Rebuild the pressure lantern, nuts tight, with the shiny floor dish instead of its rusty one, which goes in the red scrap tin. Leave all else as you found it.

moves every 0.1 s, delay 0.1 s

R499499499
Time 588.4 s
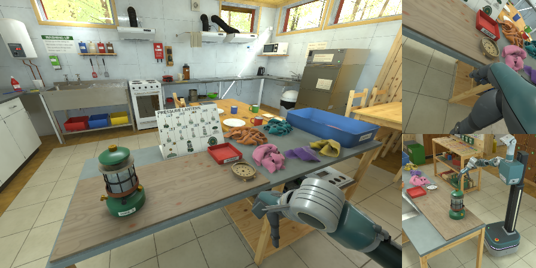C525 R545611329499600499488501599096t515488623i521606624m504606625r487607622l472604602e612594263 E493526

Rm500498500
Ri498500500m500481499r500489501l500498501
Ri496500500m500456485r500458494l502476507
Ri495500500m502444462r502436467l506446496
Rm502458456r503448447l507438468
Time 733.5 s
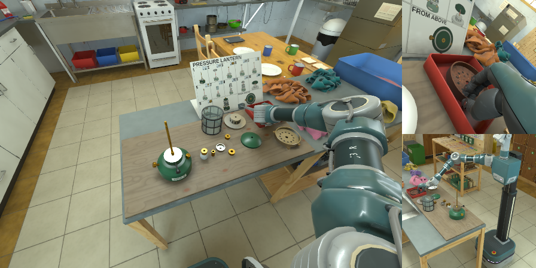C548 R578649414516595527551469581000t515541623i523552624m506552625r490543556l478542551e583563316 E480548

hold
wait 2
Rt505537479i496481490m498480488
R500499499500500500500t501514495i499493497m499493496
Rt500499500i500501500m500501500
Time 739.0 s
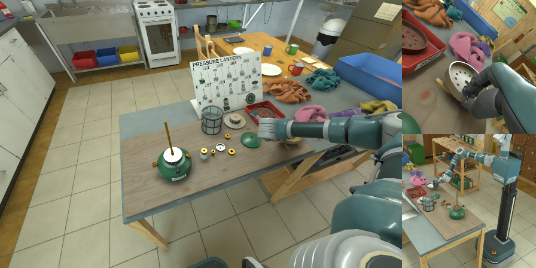C548 R589642373526595516582470548000t515542623i524551625m506551625r491540559l479539554e601557299 E480548

R447465482499492500500
R440467480500491500500r499501499l500501499
R439467480500491500500
R440467479500491500500
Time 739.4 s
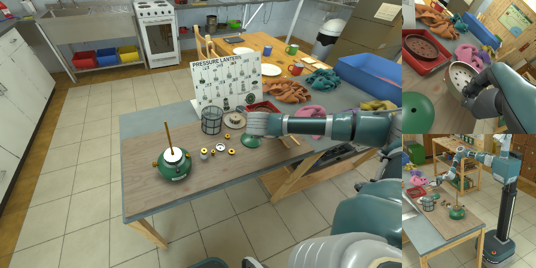C548 R569626366524595519576469557000t515542623i524551625m506551625r490541557l479541552e601555300 E480548

R439467479499491500500r500501499l500501499e477481524
R439467479499491500500
R439466479500491500500
R439468479500491500500e463481527
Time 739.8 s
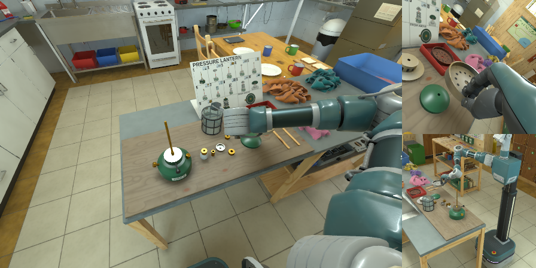C548 R544612358522595521568470567000t515542623i524551625m506551625r490542556l478542551e592549309 E480548

R439467479499491500500e455465526
R438466479499490500500e448450521
R438466479500490500500e442440513
R439466479500491500500e440440504
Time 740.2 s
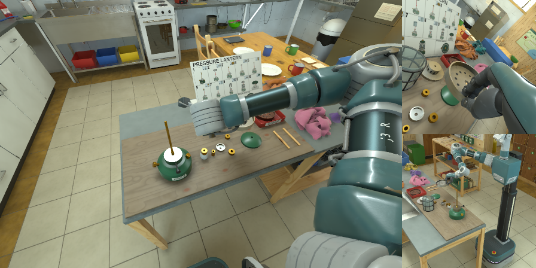C548 R520599350518595524558470575000t515542623i524551625m506551625r490542556l478542551e574535319 E480548

R441466479500491500500e441443495
R441467479499491500500e444447487
R443468479499491500500e450459485
R449472481500492501500e459471486
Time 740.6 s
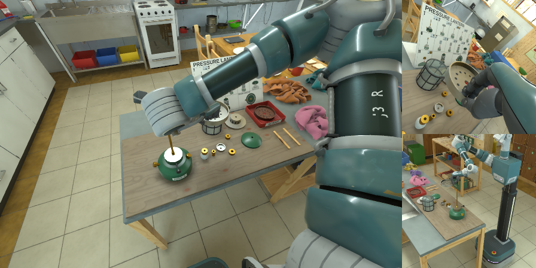C548 R499587343516595526549469581000t515542623i524551625m506551625r490542556l478542551e550511318 E480548

R459479485500493501500e467476485
R474493491e476485490
R487504495500498500500
R496507498
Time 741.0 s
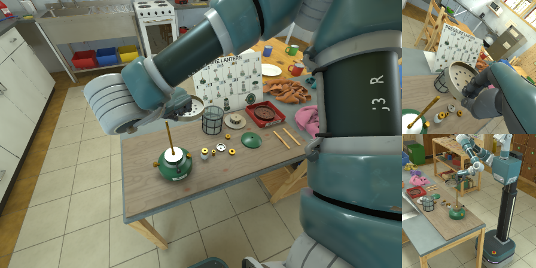C548 R479577336513595527541470586000t515541623i524551625m506551625r490542556l478542551e535501313 E480548

hold
hold
hold
hold
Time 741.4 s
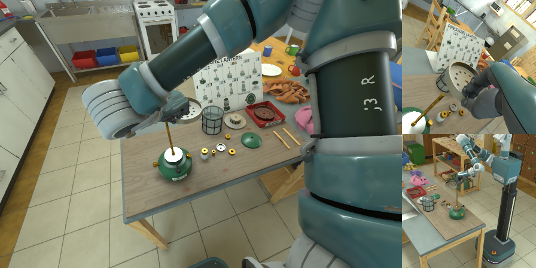C548 R478579336512596527540470587000t515542623i524551625m506551625r490542556l478542551e534502313 E480548

hold
R489500493501500500500
R479501486502500500500
R470501481502500499500
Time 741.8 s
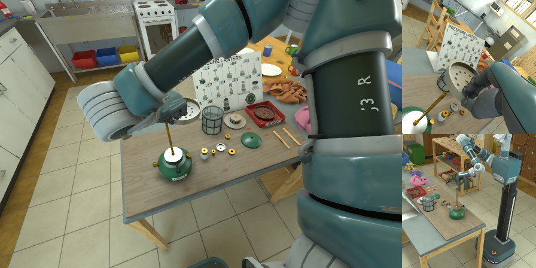C548 R477579335512595527540470587000t515542623i524551625m506551625r490542556l478542551e532502313 E480548

R469501480503500499500
R472501482
R479502485502500500500
R491504493
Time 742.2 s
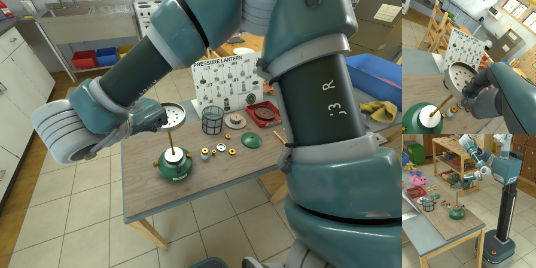C548 R465580327513594530540467586000t515542623i524551625m506551625r490542556l478542551e518502311 E480548

R500506500
R505507504
R505507503t508547466i491471482r500501500
R502507500
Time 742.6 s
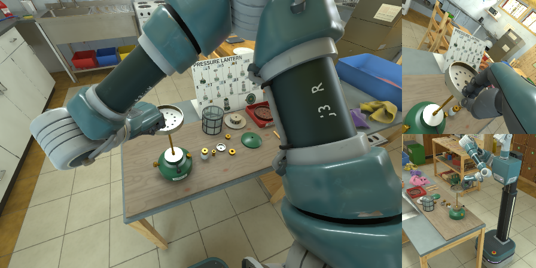C548 R464582327513594531540466585000t515542623i524551625m506551625r490542556l478542551e515504311 E480548

R500507498
hold
R499501499
hold
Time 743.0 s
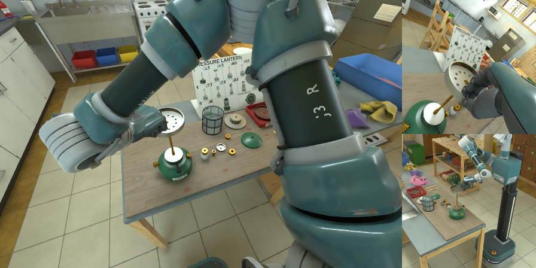C548 R465585328513594531540467585000t515541624i524551625m506551625r490543556l478542551e515505312 E480548

hold
R499510498
R499521498
R499533499
R499540499e482521507
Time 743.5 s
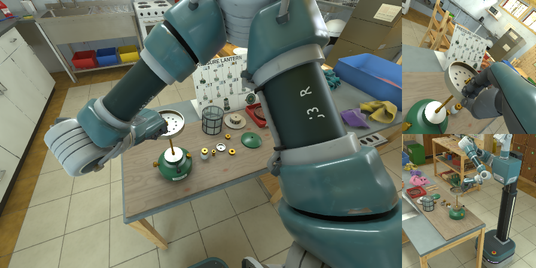C548 R464589328513594531540466585000t515541624i524551625m506551625r490543556l478542551e513507313 E480548

R500545499
R500544498
R500543498e485533511
R499541499e490540514
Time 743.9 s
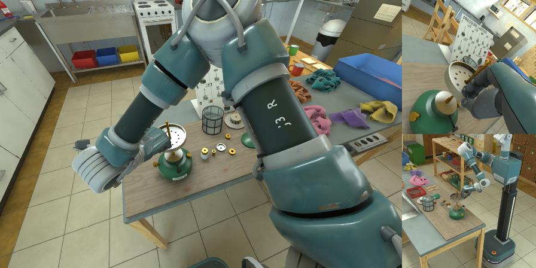C548 R465607328513594531540466585000t515541624i524551625m506551625r490543556l478542551e506517316 E480548

R500533499e495535512
R500522499
R500510498
hold
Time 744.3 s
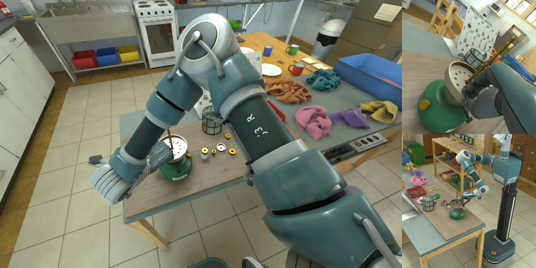C548 R465620328513594531540467585000t515541624i524551625m506551625r490543556l478542551e502530320 E480548

hold
hold
R501503501499500500500
R501506501498500500500
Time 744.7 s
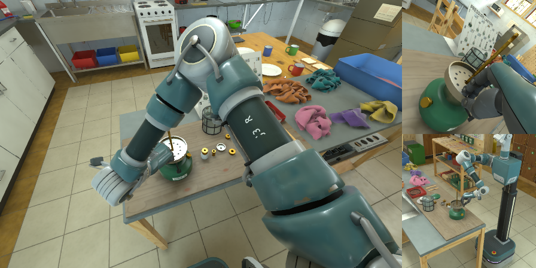C548 R464621327513594531540467585000t515541624i524551625m506551625r490543556l478542551e502531321 E480548

R501508501
R500507499
R500507499e500509503
R500507499e503513505
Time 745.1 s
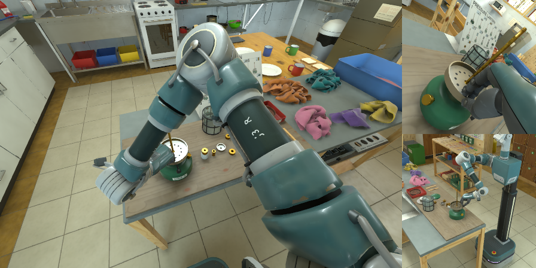C548 R465625328513595529540468586000t515541624i524551625m506551625r490543556l478542551e502532321 E480548

R500507499e503515505
R500507499e504514505
R499504499
hold
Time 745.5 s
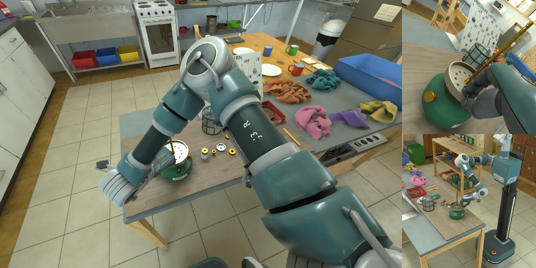C548 R465627328513595529540468586000t515541624i524551625m506551625r490543556l478542551e503538323 E480548

R500501499
hold
Rt506538478i493477487m498480487
Rt502514495i498492497m499493497
Rt500499500i500501500m500501500
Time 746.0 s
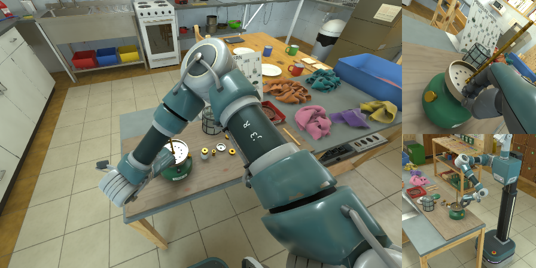C548 R465628328513595529540468586000t515541624i524551625m506551625r490543556l478542551e503538324 E480548

hold
Rt500499499i500502500m500502500
Rt500499499i500502500m500503500
Rt500496499i500506499m500506500r500499501l500499501
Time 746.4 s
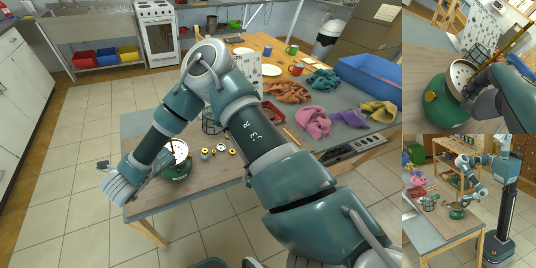C548 R465628328513595529540468586000t515538624i524553626m506552625r490543556l478542551e503538323 E480548

Rt500492500i501511499m500512500r500500503l500500503
Rt500493501i500509500m500512501r500499504l500499504
Rt500497501i499505501m500506501r500497504l501498506
R499498499m500500501r500498506
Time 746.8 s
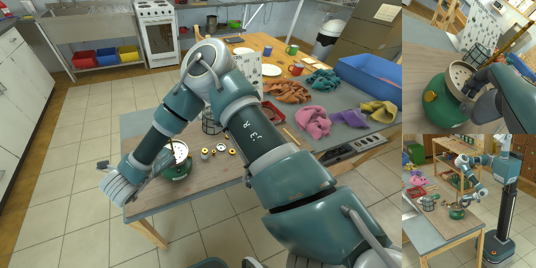C548 R465628328513595529540468586016t515531624i525562625m506563625r490542559l478542554e503538323 E480548

R500488498m500498500l500499502
R504477498l500500502
R516470496500499501500r500500502
R527471494499498502500m500499500
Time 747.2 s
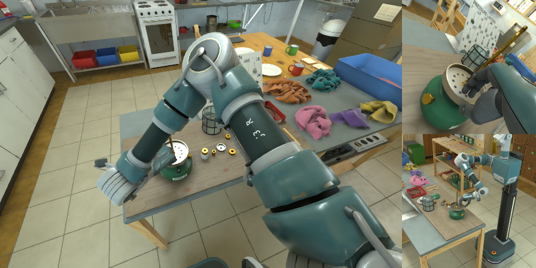C548 R466624328513595529540468586017t515531624i523563626m506563626r490540564l478540558e505535323 E480548

R528476493
R521483494l501499501
R510491496500500500500
hold
